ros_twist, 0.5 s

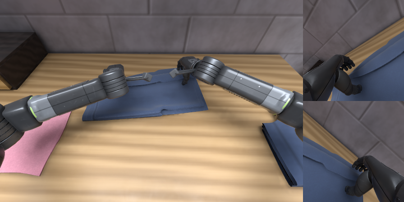R 682 -139 34, 34 5 -94, 93 13 34, 63, tips 15 8 124, 21 86 126, 4 86 125, -13 86 121, -28 88 109. L 629 129 36, 33 8 -94, -91 -22 -34, 63, tips 15 -8 124, 21 -85 125, 4 -86 125, -12 -86 122, -28 -88 109. Base. Head 0 40. Camera 158 -1 464, 65 0 -76, 0 -100 0

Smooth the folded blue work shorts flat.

right_twist: {linear: {x: 0.030, y: 0.004, z: -0.010}, angular: {x: 0.00, y: 0.00, z: 0.00}}
right_gripper: {position: 0.063}
right_thumb: {thumb_x: 0.000, thumb_y: 0.000, thumb_z: 0.000}
right_index: {index_x: 0.000, index_y: 0.000, index_z: 0.000}
right_middle: {middle_x: 0.000, middle_y: 0.000, middle_z: 0.000}
right_ring: {ring_x: 0.000, ring_y: 0.000, ring_z: 0.000}
right_little: {little_x: 0.000, little_y: 0.000, little_z: 0.000}
left_twist: {linear: {x: 0.022, y: 0.006, z: -0.007}, angular: {x: 0.00, y: 0.00, z: 0.00}}
left_gripper: {position: 0.063}
left_thumb: {thumb_x: 0.000, thumb_y: 0.000, thumb_z: 0.000}
left_index: {index_x: 0.000, index_y: 0.000, index_z: 0.000}
left_middle: {middle_x: 0.000, middle_y: 0.000, middle_z: 0.000}
left_ring: {ring_x: 0.000, ring_y: 0.000, ring_z: 0.000}
left_little: {little_x: 0.000, little_y: 0.000, little_z: 0.000}
cmd_vel: {linear: {x: 0.000, y: 0.000}, angular: {z: 0.000}}
head: {pan: 0.00, tilt: 0.00}
